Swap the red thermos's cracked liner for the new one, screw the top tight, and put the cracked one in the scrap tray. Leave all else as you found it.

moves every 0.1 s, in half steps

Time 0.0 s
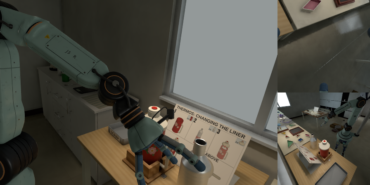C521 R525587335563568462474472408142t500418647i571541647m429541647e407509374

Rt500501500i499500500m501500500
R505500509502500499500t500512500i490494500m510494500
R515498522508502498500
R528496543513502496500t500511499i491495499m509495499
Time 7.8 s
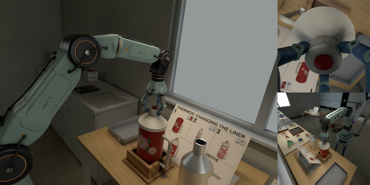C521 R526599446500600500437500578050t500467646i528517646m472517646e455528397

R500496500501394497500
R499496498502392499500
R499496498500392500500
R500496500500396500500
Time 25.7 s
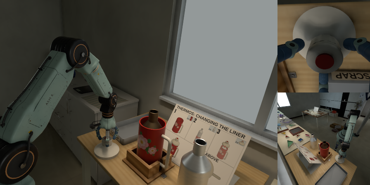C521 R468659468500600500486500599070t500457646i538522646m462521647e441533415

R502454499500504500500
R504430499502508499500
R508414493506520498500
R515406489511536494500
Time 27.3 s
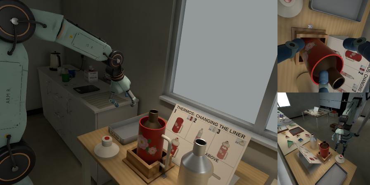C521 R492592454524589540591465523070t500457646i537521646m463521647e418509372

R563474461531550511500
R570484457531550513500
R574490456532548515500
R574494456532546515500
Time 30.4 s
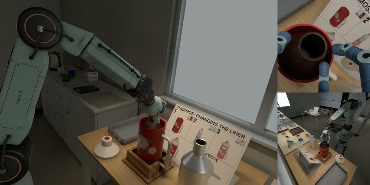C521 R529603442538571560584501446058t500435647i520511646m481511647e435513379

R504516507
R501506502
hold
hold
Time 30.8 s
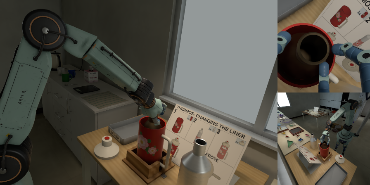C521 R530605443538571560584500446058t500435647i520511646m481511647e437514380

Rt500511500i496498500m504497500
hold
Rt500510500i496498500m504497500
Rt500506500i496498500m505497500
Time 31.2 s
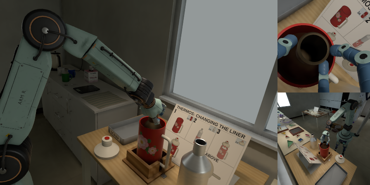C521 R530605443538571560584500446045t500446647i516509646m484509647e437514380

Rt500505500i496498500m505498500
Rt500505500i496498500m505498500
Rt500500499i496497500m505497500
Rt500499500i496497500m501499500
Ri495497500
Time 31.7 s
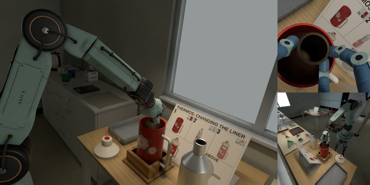C521 R530605443538571560584500446037t500448646i512507647m489507647e437514380

Ri497499500
Rt500514499i486492491m515491491
Rt500527495i475485479m528483479
R500498500t500536490i468480468m535479468
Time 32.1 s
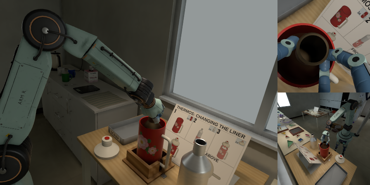C521 R530605443538571560584500446027t500450647i505505644m494505645e437514380

R500486500i472481473m529481472
R500468500t500535490i471481472m531480470
R500446500499498498500
R499426498
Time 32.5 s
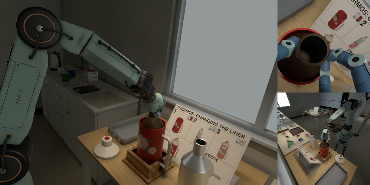C521 R530597443538571560584500446027t500451646i505505644m495505644e434513379

R500410500500498500500
R500402500500496500500
R502404499500494500500
R503402501502492499500
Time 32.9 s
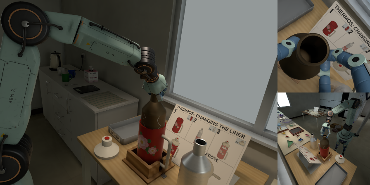C521 R530576443536571561586499449027t500451646i505505644m495506644e428511376

R501404502502492499500
R503402501500492500500
R503402501501492502500
R501404502501492502500
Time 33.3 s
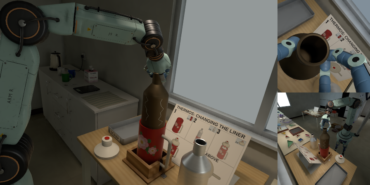C521 R530555443532571563589500455027t500451646i505505644m495506644e427511375

R498406507502492499500
R495412518502492499500
R485434545500490500500
R477460572500490500500
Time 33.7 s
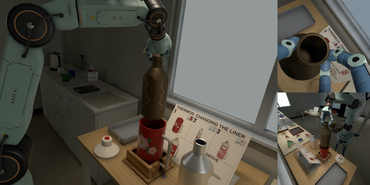C521 R528539450528571564592499461027t500451646i505505644m495506644e431512377

R468480590502492499500
R463494596503492501500
R462500598503490501500
R466506597502490499500
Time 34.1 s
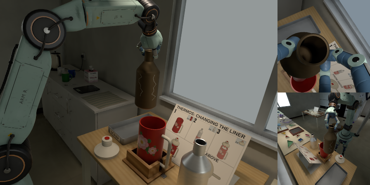C521 R520538472524571566594500467027t500451646i505505644m495506644e435514382

R466522592502492499500
R468542586503492501500
R471562574503490501500
R474574565502490499500
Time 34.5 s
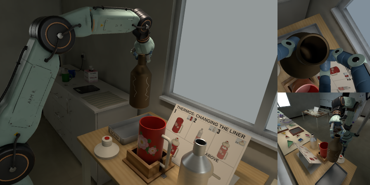C521 R513549490519571568596500473027t500451646i505505644m495506644e437517389

R478580562500492500500
R477580560500492500500
R478582562502492499500
R477580560503492501500
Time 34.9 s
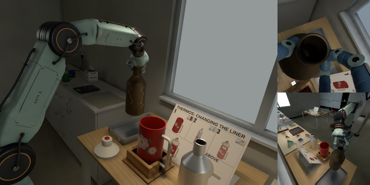C521 R509565502516571569598499478027t500451646i505505644m495506645e440520395

R478582557501492502500
R481582552500492500500
R487578538
R490570522502496499500
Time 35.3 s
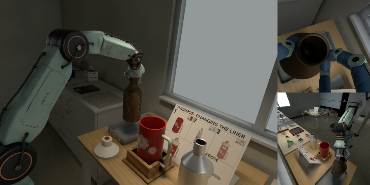C521 R505583514512571569599499483027t500451646i505505644m495506645e443526403

R494552508
R497536503
R498516501
hold
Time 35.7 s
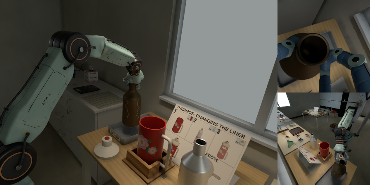C521 R504592516512570570599499484027t500451646i505505644m495506645e444527405

R499496498501500502500
hold
R499500498
R499512498
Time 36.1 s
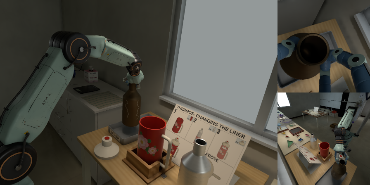C521 R504592516511570570599500484027t500451646i505505644m495506644e444527405

R499524498
R500540500499500503500
R500554500
R499552498
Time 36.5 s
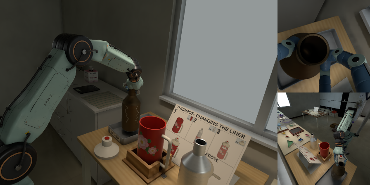C521 R504602516511571570599501484027t500451646i505505644m495506645e446529407

R499542498
R499530498
R502520499
R504512501
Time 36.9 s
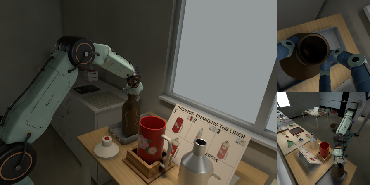C521 R504609516511571570599500484027t500451646i505505644m495506645e447531409

R507506502
R505502503
hold
hold
Rt500510499i486490490m515488488
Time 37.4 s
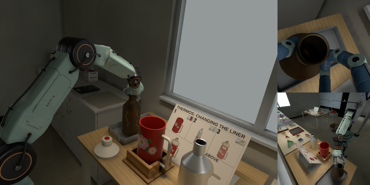C521 R505609516511571570599501484027t500451646i505505644m495505644e448532409

Rt500480499i511504502m489503501
Rt500474496
Rt500473495i511506502m489505502
Rt500488499i509505502m488507503
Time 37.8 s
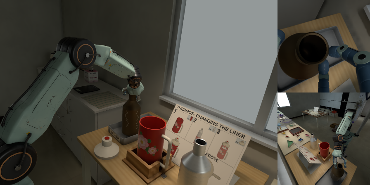C521 R505609516511571570599501484058t500424643i515509646m485508645e448532409

Rt500504503
Rt500511504m495503501
Rt500510502m499500500
Rt500505501
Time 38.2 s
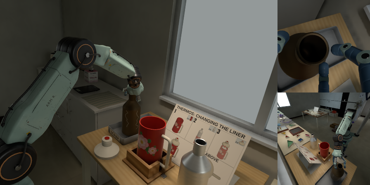C521 R505609516511571570599501484059t500434646i519511647m480512647e448532409

hold
hold
R499486496
R498468488
R497444478
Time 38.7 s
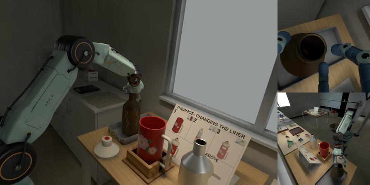C521 R505605514511571570599501484058t500434647i519511647m480511647e447530408

R499426469499502498500
R506426452499506498500
R515438434500508500500
R527462420500512500500
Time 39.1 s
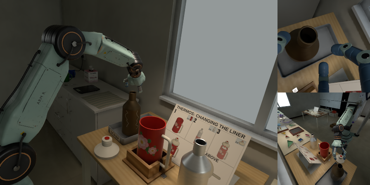C521 R507590503515570569598500479058t500434647i519511647m480511647e442523399

R539484410498516501500
R542498407498518501500
R542502407498518501500
R544502406498520501500
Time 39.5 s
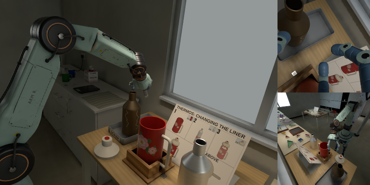C521 R515589485522571567595500468058t500434647i519511647m480511647e438517389

R544502406498520501500
R544504406498518501500
R542504407498518501500
R542504407498518501500
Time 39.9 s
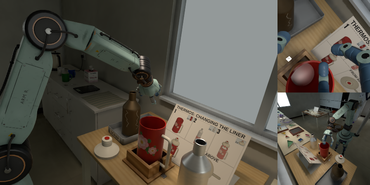C521 R526590461532571562589500454058t500434647i519511647m480511647e435514382

R544504406497518499500
R544504406497520499500
R544502406500520500500
R544502406500520500500
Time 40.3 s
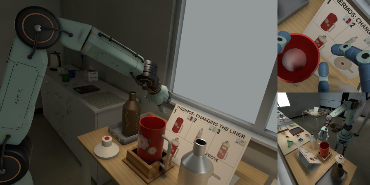C521 R536590440541571557581501442058t500434647i519511647m480511647e434513378

R544504406498518501500
R542504407498518501500
R542504409498520501500
R542504409497520499500
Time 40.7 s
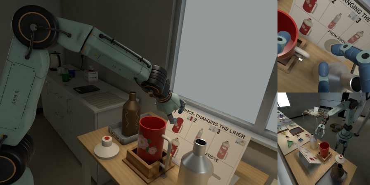C521 R546591419548572551572500431058t500434647i519511647m480511647e435513376

R544502408497518499500
R544502406498518501500
R544502406500520500500
R541504411500518500500
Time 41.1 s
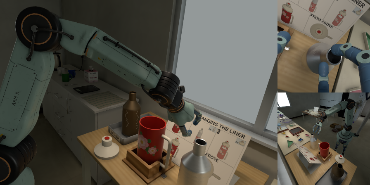C521 R555591398554572544562501422058t500434647i519511647m480511647e440514373

R538502421498516501500
R529502438498514501500
R519502460499510498500
R509500481
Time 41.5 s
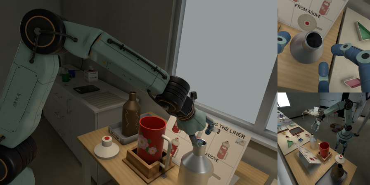C521 R561592386558572539555500417058t500434647i519511647m480511647e444515371

hold
hold
hold
R508516504
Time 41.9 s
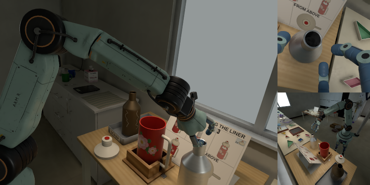C521 R561592386558572538555500417058t500434647i519511647m480511647e444515370

R515532508
R521546512
R523552514498500501500
R521550514
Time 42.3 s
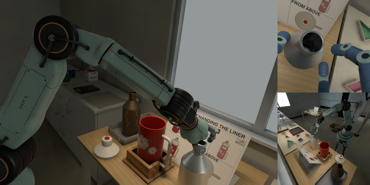C521 R566602389558572538555500417058t500434647i519511647m480511647e451518371

R519544515
R514538512
R509530510
R506516505
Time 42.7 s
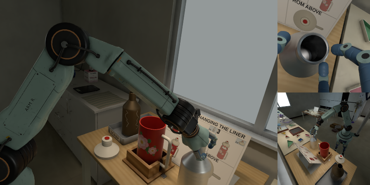C521 R569610391558572538555500417058t500434647i519511647m480511647e457521372

hold
R500500500
hold
Rt500512500i495497500m505498500
hold
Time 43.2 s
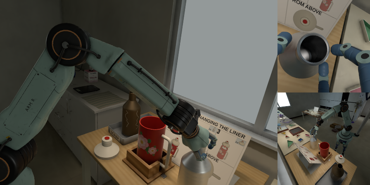C521 R569610391558572538555499417052t500440647i518510647m482511647e457521372

Rm505497500
Rt500506500i495497500m505497500
Rt500505500i495497500m505497500
Rt500505500i495497500m505497500
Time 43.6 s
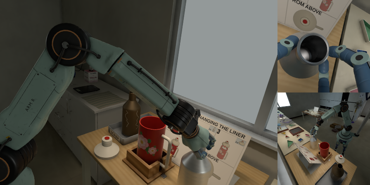C521 R569610391558572538555499417039t500448647i513507647m487508647e457521372

Rt500500499i495497500m505497500
Rt500499500i497498500m501499500
Rt500513499i486492491m514492491
Rt500527495i475485479m525485479
Rt500537490i468480468m532480469
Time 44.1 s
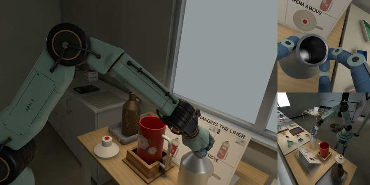C521 R569610391558572538555499417028t500450647i506505645m494505644e457521372

Ri472481472m527481474
Rt500536490m529481473
Ri472480474
R500498500
R500488500
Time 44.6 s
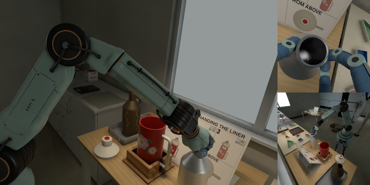C521 R569610391558572538555500416026t500451646i505505645m495506644e457521372

R500474500
R498456501
R496438501i473479473
R496422501503498501500
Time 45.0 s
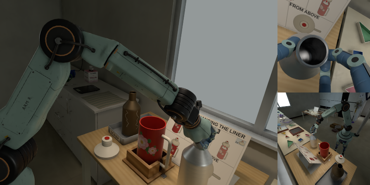C521 R569599391558572538555499417026t500451646i505505645m495506644e453519372

R495410506503494501500
R493402511502492499500
R490398514500490500500
R488398516500488500500t500534490i473478473
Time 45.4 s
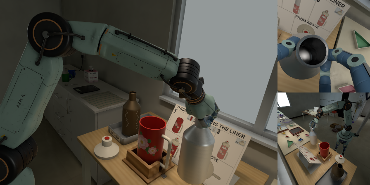C521 R567578394555572542561500420026t500451646i505505645m495506644e447516371

R490398516502488499500
R490396516503488501500
R489396518501488502500i474478474
R483406526500488500500
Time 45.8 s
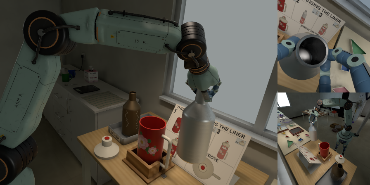C521 R564556398551573546567500426026t500451646i506504645m496505644e445515371

R475416535502488499500
R461432550502488499500
R450450562500488500500
R443468571500488500500
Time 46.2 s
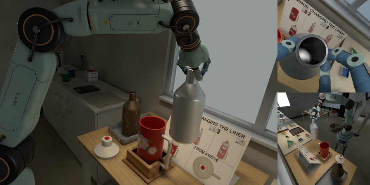C521 R557544408547572550573500432026t500451646i506504645m496505644e441514372

R438482576503488501500
R435490579503488501500
R437494579500488500500i475477475
R440498576500488500500
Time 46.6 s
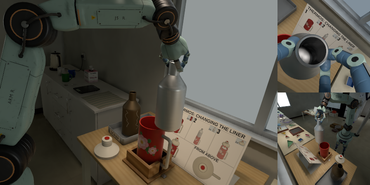C521 R541541428543572554579499439026t500451646i506504645m496505644e432512375

R441498573503488501500
R450498560503490501500
R459498549501492502500
R471498534501494502500
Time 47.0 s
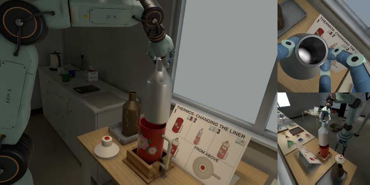C521 R531541441539572557583500444026t500451646i506504645m496505644e426511375

R482498523
R490498509500498500500
hold
hold
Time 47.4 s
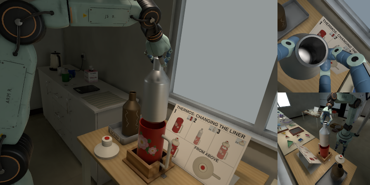C521 R529541443538572558584500445026t500451646i506504645m496505644e425510375

hold
R499508504
R501520508503498501500
R502526506i475477475
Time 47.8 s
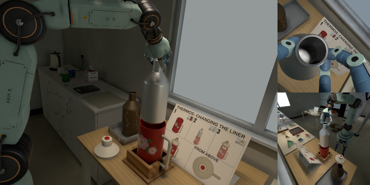C521 R529544444537572559584500446026t500451646i506504645m496505644e426510375

R501530502
R498530501
R497532499
R499536498
